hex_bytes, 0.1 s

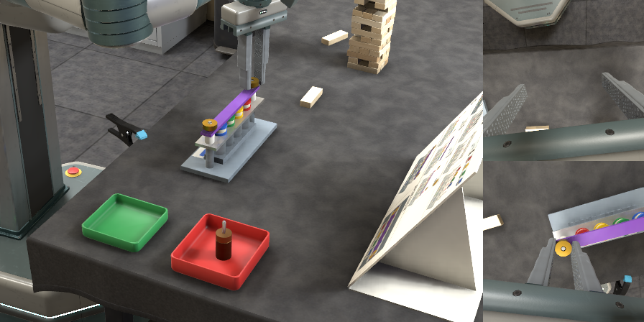R 39 732 1432, 0 100 0, -76 0 -65, 26. L 26 692 1731, 0 100 0, 34 0 94, 128. Camera 843, 1 54 84, 100 -2 0

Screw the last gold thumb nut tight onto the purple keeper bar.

8008008007FF800A97FFF800800800800800800000
